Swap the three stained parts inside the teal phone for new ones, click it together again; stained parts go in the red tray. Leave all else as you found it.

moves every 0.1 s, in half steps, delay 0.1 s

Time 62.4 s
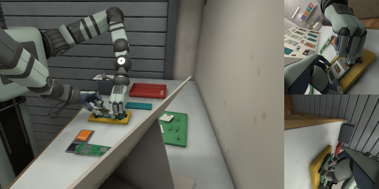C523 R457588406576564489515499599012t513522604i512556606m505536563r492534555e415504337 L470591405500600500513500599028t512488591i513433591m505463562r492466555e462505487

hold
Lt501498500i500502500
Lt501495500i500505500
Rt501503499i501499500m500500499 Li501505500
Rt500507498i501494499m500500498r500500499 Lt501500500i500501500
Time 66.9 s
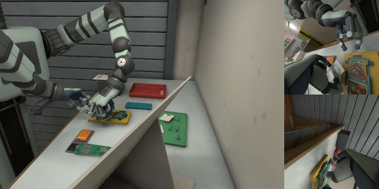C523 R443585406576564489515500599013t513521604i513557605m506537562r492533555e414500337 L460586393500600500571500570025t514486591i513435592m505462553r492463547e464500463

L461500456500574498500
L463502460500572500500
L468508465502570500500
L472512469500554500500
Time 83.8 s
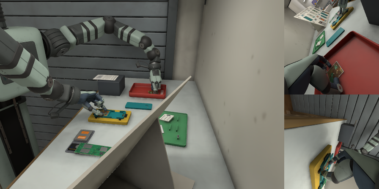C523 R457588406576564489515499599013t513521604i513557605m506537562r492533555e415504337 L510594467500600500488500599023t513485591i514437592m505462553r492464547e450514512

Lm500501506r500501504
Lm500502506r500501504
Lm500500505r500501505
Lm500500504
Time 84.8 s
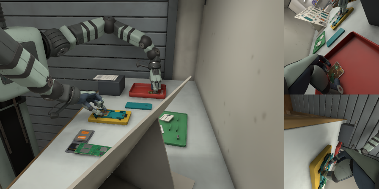C523 R457588406576564489515499599013t512522605i513557606m506537562r492533555e415504337 L510593467500600500488500599027t513488591i514433592m505464562r492467555e449514512

Rt500500499 L487468475499502494500
L473474455499504488500t500498500i500502500e482502518
Ri501503500 L460482432500506478500t500495500i500505500e479512524
R498508498 L452490415501510472500t501491500i501509500e481514524
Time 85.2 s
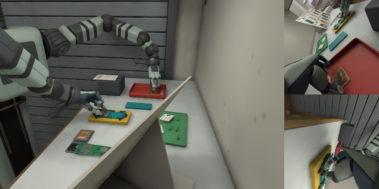C523 R457588406576564489515499599013t512522604i513557606m506537562r492533555e415504337 L507587462504600500489501599027t513488591i514433592m505464562r492466556e447513514

L449494405501512468500t501489500i501511500e491508511
Rt500500501 L447496403499512468500i501508500
L445496403499510470500
L445498405499510470500t500496499i500503500
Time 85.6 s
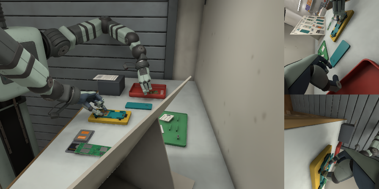C523 R457588406576564489515499599013t512522604i512557605m506537562r492533555e415504337 L498586444526597499497502600011t514478591i514444592m505464562r492466556e444515517

Ri501502501 L447498403499512470500t500502498i501507497m500500499r500500499
L447498403499512470500t500505500i500501500m499500500r499500500
L447498405499512470500t500502500i500501500m500500501
Rt501500500 L452498409499510468500t500498500i500500501m500500501
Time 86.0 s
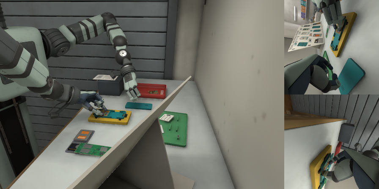C523 R457588406576564489516499599013t512522605i512557605m506537562r492533555e415504337 L489585426544590497504502600007t514475590i515449591m505464562r492466555e450509509

L460500424499510472500t501490496i502509496m500500499r500500498e542490427
Ri502502501 L468504443500508478500t500499500i500499500m500499500r501500500e534502440
L478508462499504488500t500500501i499498501
L485510477t500502502m500500501
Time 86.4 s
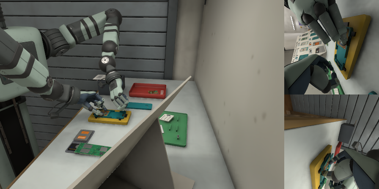C523 R457588406576564489515499599013t512522605i512558605m506537562r492533555e415504337 L481585408561579493512500599002t515473589i516452590m505464562r491466555e459506494

Rt501499499 L493506489i499498501
Li500499500
hold
hold
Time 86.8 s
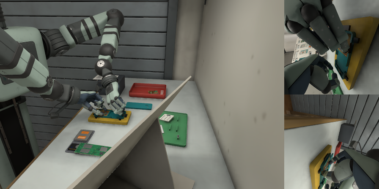C523 R457588406576564489515499599013t513521604i513557606m506537562r492533555e415504337 L478587404564577492513500599006t515474590i515448592m505463563r492466555e461507490

Rt499500500
hold
hold
Ri501502500
Rt500500501
L500500502
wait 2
L500498500
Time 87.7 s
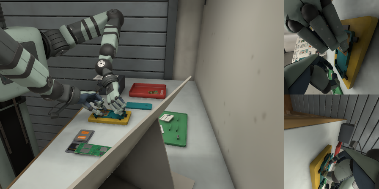C523 R457588406576564489515499599013t512522605i512557605m506537562r492533555e415504337 L479587404564577491513500599006t515474590i515448592m505463563r492466555e461507490

hold
Rt501500500 L500500500
L500508500
L498516500
Ri502501501 L498518500
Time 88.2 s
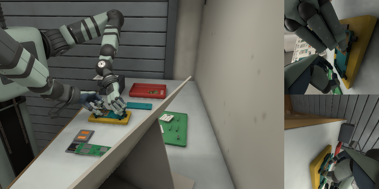C523 R457588406576564489515499599013t512522605i512557605m506537562r492533555e415504337 L479588404564577491513500599006t515474590i515448592m505463563r492466555e461507490

L498516500
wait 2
Ri501501501 Lt500499500i500501500
Lt500496500i500504500
hold
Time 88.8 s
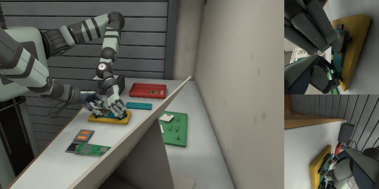C523 R457588406576564489515499599013t513522605i513557606m506537562r492533555e415504337 L479590404564577491513500599006t514474590i515448591m505463563r492466555e462509490

Lt501496500i501504500
Lt501502500i501505500
Lt501501500i500501500
Lt501495497i501506497m500500498r500500499
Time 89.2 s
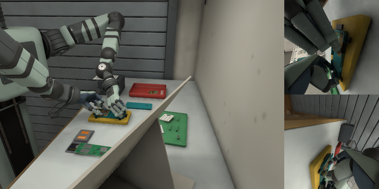C523 R457588407576564489515499599013t513521605i513557606m506537562r492533555e415504337 L479590404564577491513500599002t514471591i515450592m505464563r492466555e462509490

Rt500500499i502502500 Lt501488494i502510493m500500497r500500497
Lt502484492i503514491
Lt502485492m500500497
L500500502t502484491i503515490m500500497r500500498
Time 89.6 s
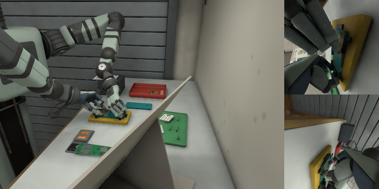C523 R457588406576564489515499599013t513522604i513557606m506537562r492533555e415504337 L479590404564577491513500599002t515472590i515451592m505463561r492466554e462509490

Rt500500501i501501500 Lr500500498
L500498500m500500497r500500498
Lr500500498
hold
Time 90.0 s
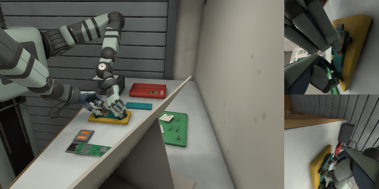C523 R457588406576564489515499599013t513521604i513557605m506537562r492533555e415504337 L479590404563577491513500599002t515472590i515451592m505463557r492466551e462509490

Lt501488494i502512493m500500498r500500498
Lt501487493i502513492m500500498r500499498
Lt501489494i502511493m500500498
Lt500492496i500508496m500499498r500499498
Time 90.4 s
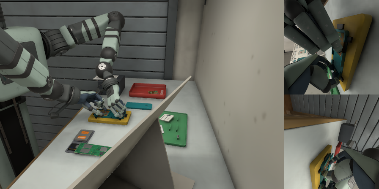C523 R457588406576564489515499599013t513522605i512557605m506537562r492533555e415504337 L479590404564577491513500599002t515472591i517451592m505463555r492466549e462509490

hold
Lt500493496r499499499
hold
L498496500t501493497i500507496r499499500
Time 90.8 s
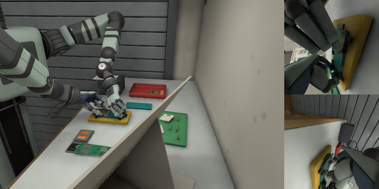C523 R457588406576564489515499599013t513522605i512557605m506537562r492533555e415504337 L479590404564577491513500599002t515472591i516451592m505462553r492465547e462509490

L498490500t501494497r500499500
Ri502500501 L500486500t501495498i501505497
L500484500t501497498i501503498m500500501
L498490500t500498499m500500502r500501502
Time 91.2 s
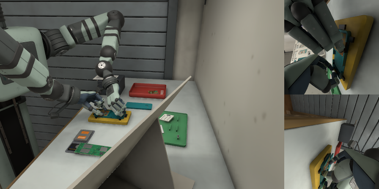C523 R457588406576564489515499599013t513522605i512557605m506537562r492533555e415504337 L479589404564577492513500599002t515472591i515451592m505462553r491464547e461508490

Rt500500499 Lm500501503r500501503
Li500503499
Lm500500502
hold
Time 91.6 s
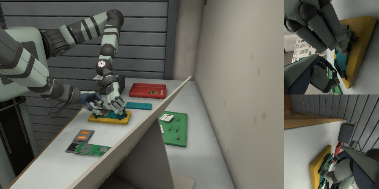C523 R457588407576564489515499599013t513521604i513557606m506537562r492533555e415504337 L479587404564577491513500599002t515472591i516451592m505463555r491465549e461507490

hold
hold
R494504499t500500501i501501500 L501490508
R492498499 L506482521
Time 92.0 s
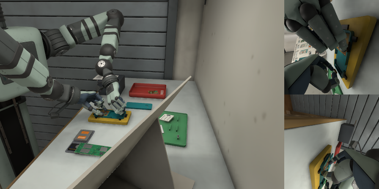C523 R457588407576564489515499599013t513521604i513557606m506537562r492533555e415504337 L479587404564577491513500599003t515472591i515451592m505463556r491465550e461507490

R490488501 L515482547501496510500
R488480501498498504500 L524490570500492522500
R492480501499500510500 L530494589501488528500
R498486500502500518500i499499500 L533496599501488528500e443538589
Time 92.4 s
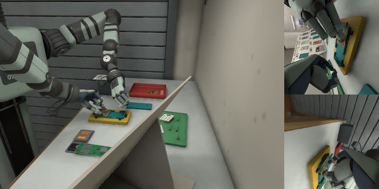C523 R456586406576565489515500599014t512521605i514558606m506537562r492533555e414500338 L481585411560580493511500599003t515472591i515451592m505463556r491465550e455507501

R500492500505500528500 L535496603501488528500r500500501
R500494498506500534500 L538498605501488528500t500496498i501503498
R502492496506500536500 L538498605501488528500i501504498m500500499r500500499
R502492496506500538500 L538498605501488530500t500495498
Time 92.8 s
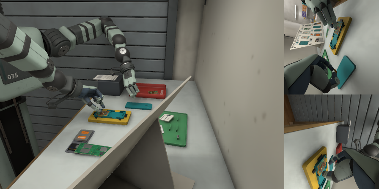C523 R455584407562578491515500599013t512521605i513557606m506537562r492533555e411494339 L489584435540592497501502600003t515472591i515451592m505463556r491465550e442516519

R502492498504500538500 L536498605501488530500i501505497m500500498r500499498
R502492500504500538500 L535498603503488530500t501494497i501506497m500500498r500499498e493520509
R500494500506500538500 L532500589503488526500e504502498
R500494498506502538500 L526502570502490522500t501493497m500499498
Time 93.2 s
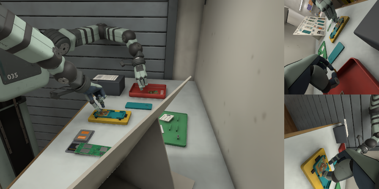C523 R456583407539592494514501599013t512521605i513557606m506537562r492533555e409491338 L496584457519598499493502600002t515472591i516451592m505463554r491464548e437524525

R500494496506500534500 L517504546504494514500t500494497r500500499
R500494498505500528500 L507506529t500496498i500504498m500499500
R500496500504500518500 L502504516t500497499i500503498m500501502r500501501
R498498500501500512500 Lm500501503r500501502
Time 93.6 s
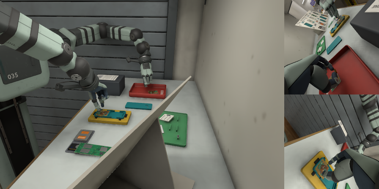C523 R455582406515599498515500599013t512521605i513557606m506537562r492533555e410493338 L500586468508600501488500599003t515472591i515451592m505462553r491464547e438522524

Lr500501503
Lm500500502
hold
hold
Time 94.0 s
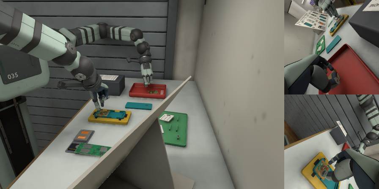C523 R455582407510599498515500599013t512521605i513557606m506537562r492533555e411494338 L500586469508600501488500599002t515472591i515451592m505463556r491465550e438522524

hold
hold
L496498498
hold
L496498498
L496498498
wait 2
L496508500
L496518500
L496526500
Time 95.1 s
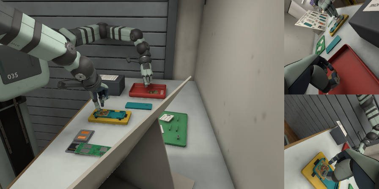C523 R455582407510599498515500599013t512521605i513557606m506537562r492533555e411494338 L500587469509600501488500599003t515472591i515451592m505463556r491465550e438523524

L498528500
L498522500
L496514498t500497499i500502499
L496502498t500499500i500501500
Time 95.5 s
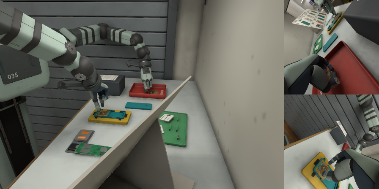C523 R455582407510599498515500599013t512521605i513557606m506537562r492533555e411494338 L500592469508600501488500599003t515472591i515451592m505463556r491465550e438523523

L496496498t500501500i500499500
L498492500
L498492500t500502500i500499500
L498492500t500504500i499495500m500500502r500501502
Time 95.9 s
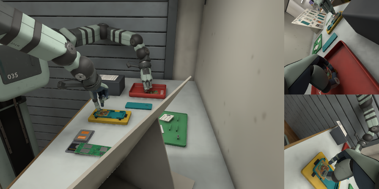C523 R455582407510599498515500599013t512521605i513557606m506537562r492533555e411494338 L500593469508600501488500599003t515472591i515451592m505463556r491465550e438524523

Lt500503500m500501503r500501504
Lm500501504
Lm500500504r500500503
Lm500500503r500500502
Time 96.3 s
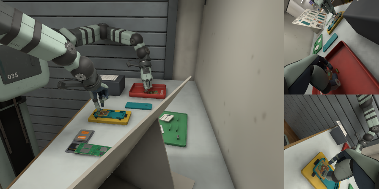C523 R455582407510599498515500599013t512521605i513557606m506537562r492533555e411494338 L500592469508600501488500599008t515476591i515446592m505464559r491466553e438523523

hold
hold
Ri500502500 Lt500499500
Rt500493501i499510501
Rt500482501i499521501
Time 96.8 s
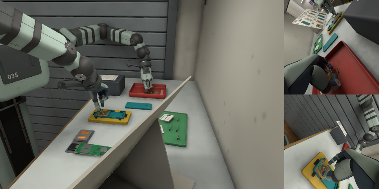C523 R455582407510599498515500599014t512521605i513558606m506537562r492533555e411494338 L500592469508600501488500599008t515476591i514446592m505464562r491466555e438523523

Rt500473499i500527499
Rt500474497i501523497
Rt500483497
hold
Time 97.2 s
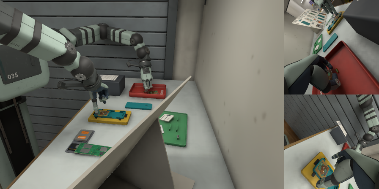C523 R455582407510599498515500599054t512495604i513586605m506537562r492533555e411494338 L500592469508600501488500599008t515475591i514446592m505464562r491466555e438523523

hold
hold
hold
R500502500t501508501i500497501 L496482498
R502504500t500511497i499493501 L493470495t500502500i500498500
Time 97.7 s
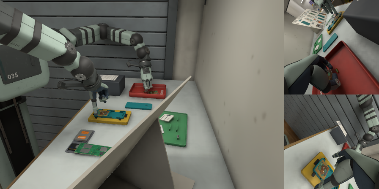C523 R455582407510599498515500599061t512490603i513589604m506537562r492533555e411494338 L500592469508600501488500599008t515475591i514446592m505464562r491466555e438523523

R504506498t500514492i500490499 L485472473500502500500t500503500
R504506498t500512488i500490494 L472482449500506502500
Rt500511489i500490489 L461488424500510502500
Rt500505494i500491488 L454494412498510504500
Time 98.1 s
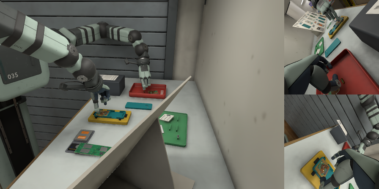C523 R457584407510599498515500599038t513506595i513576602m506537562r492533555e412495339 L496587462508600501490499600011t515477591i514444592m505464562r491466555e439522523

Rt500504497i500497494 L452496407498510504500
R498500498i500497496 L452496407498512504500
R498506498t500501500i500498500 L452496407500512502500
R498514498t500507499i501491497m500500498r500501498 L452498407500512504500
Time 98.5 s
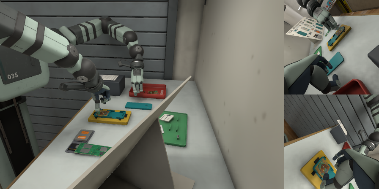C523 R457584406510599498515500599029t513511591i513570592m506537562r492533555e412495339 L487586442505600501498499600012t515478591i514444592m505464562r491466555e444515517

R496518500t500501500i500499499m499500500r500501500 L452498407498510504500
R498518500t500503500i500498499 L452498409498510504500e540480441
Rt500497500i500503500r500500501 L452496409498512502500e539482435
Rm500500501 L454496410498512502500e539482429
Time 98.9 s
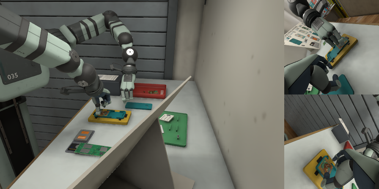C523 R457587407510599498515500599025t513514591i513566591m505537561r492534555e413497339 L479586425502600501505499600012t515478591i514444592m505464562r491466555e452508506

R496498498 L459500422498510502500e533484434
L467504437500508504500e528494443
L477506458
L487508475
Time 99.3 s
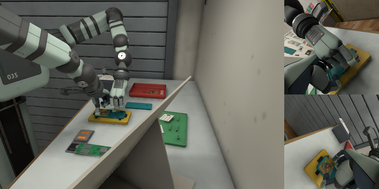C523 R456588406510599498515500599028t513512591i513567591m505537562r492534555e413497339 L470587407500600500513500599012t515478591i514444592m505464562r491466555e459505492

L493504491
L496500496
hold
hold
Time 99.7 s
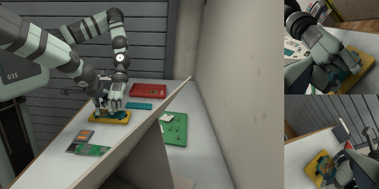C523 R457588407510599498515500599028t513512591i513567591m505537562r492534555e413497339 L469588405500600500513500599012t515478591i514444592m505464562r491466555e461505489

hold
L498500500
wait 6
R498498498
hold
hold
R500506500 L498510498
R504514500 L498520500
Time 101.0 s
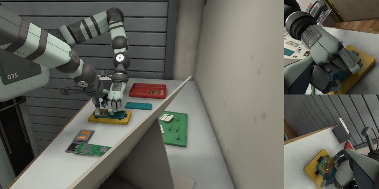C523 R457588406510599498515500599028t513512591i513567591m505537562r492534555e413497339 L469588405500600500513500599012t515478591i514444592m505464562r491466555e461505489

R502516500 L500522500
R500514500 L500518500
L498516498
L496518500
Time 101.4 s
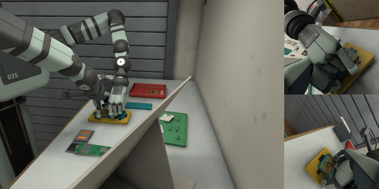C523 R457591407510599498515500599028t513512591i513567591m505537562r492534555e415499340 L469592405500600500513500599011t515478590i515444591m505464562r491466555e462507488

hold
hold
Li499498502
L496516502
R500500498 Lt499501502
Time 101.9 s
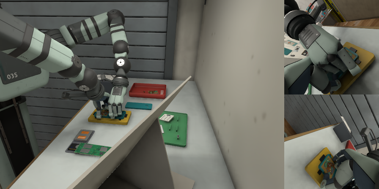C523 R457591407510599498515500599028t513512591i513567591m505537562r492534555e415500340 L469592405500600500513500599010t515477589i515445590m505464562r491466555e462507488

Re501508494 Li499497502
hold
Lt499501503i499497503
R500498498
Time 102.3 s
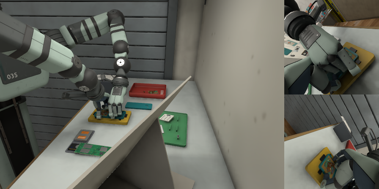C523 R457591406510599498515500599028t513512591i513567591m505537562r492534555e415501339 L469592405500600500513500599010t514477590i515445591m505464562r491466555e462507487

hold
Li499496503
Lt500502503
Rt500503500i500497501
Rt500505500i500495501 Li499495503
hold
Rt501503500i500501500
Rt501503499i501496498m500500499 Lt500502503
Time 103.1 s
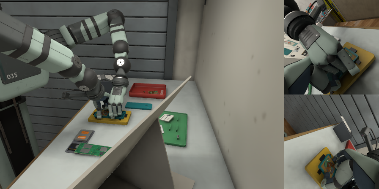C523 R457591406510599498515500599023t513514591i513564592m505537562r492534555e415500339 L469592405500600499513500599010t514477590i515445591m505464562r491466555e462507487

Rt501511497i502488495m500500497r500500498 Li499494504
Rt501518495i503481492
Rt501519494i503481492m500500497r500500498 Lt500503504
Rt502521493i504480492m500500497r500500498 Li498494504
Rr500500498 Li498493504
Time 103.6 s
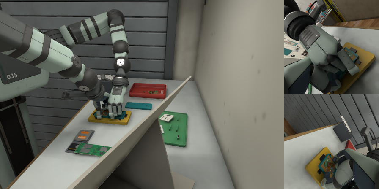C523 R457591406510599498515501599023t513515591i513564591m505537559r492534553e415500339 L469592405500600499513501599010t514477590i515444591m505464562r491466555e462507488

Rm500500497r500500498 Lt500503503
Rt501520493r500500498
Rt500519493i501481492m500500498r500500498
Rt500517494i501483493m500500498r500500498 Lt500504503
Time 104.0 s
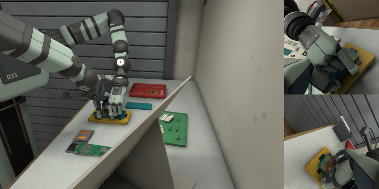C523 R458591406510599498515500599023t515515591i515564592m505537556r492534551e415500339 L469592405500600499513501599011t514477591i514444592m505464562r491466555e462507488

R498498498m500500498r500500498
R500496498t502516494r500501498 Li498493503
Ri503484494m500501498
R500494498
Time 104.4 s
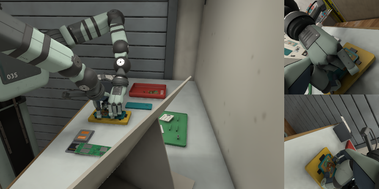C523 R457591406510599498515501599023t514515591i513564592m505537554r492535548e415500339 L469592405500600499513501599011t514477591i514444592m505464562r491466555e462507488

Rr500501499 Li498493503
R498496500 Lt500504502
hold
hold
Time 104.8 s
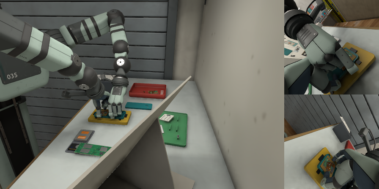C523 R457590406510599498515500599023t514515591i514564592m505538553r492536547e414500339 L469592405500600499513501599012t514477591i514443591m505464562r491466555e462507488

R500498498
Rt501515495i502485494
R498496498
hold
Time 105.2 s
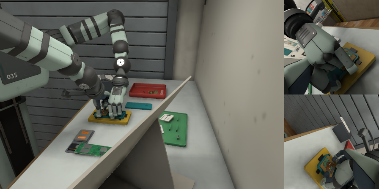C523 R457589406510599498515500599023t514515591i514564592m505538552r492536547e414499339 L469592404500600499513501599012t514478590i514443591m505464562r491466555e462507488

R500498500
R500498500 Lt500500501i500500501
Lt500496499i500504499m500500499r500500499
Lt500494498i501507498m500500497r500500497
